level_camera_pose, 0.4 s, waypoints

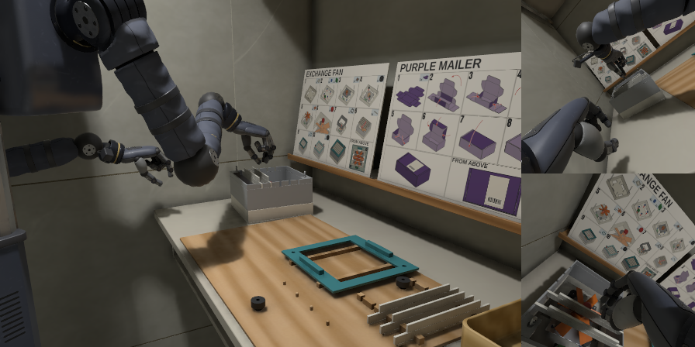R -5 223 1189, 20 98 8, 94 -21 26, 3, tips 15 39 123, 23 57 124, 6 59 124, -10 40 65, -21 40 58. L -288 260 1145, 46 85 26, -74 53 -42, 12, tips 15 -28 124, 15 -66 125, 6 -44 74, -10 -40 66, -21 -40 59. Base. Camera 1189, -1 22 98, 100 3 0
R499556547520598508594479526003t500500500i500500500m500500500r500500500l500500500 L428565536546585526426553458012t500500500i500500500m500500500r500500500l500500500 B500500500

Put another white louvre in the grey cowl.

R514560512522598499597478493010t500495502i500503501m500501501r500500502l500500501 Lt500499500
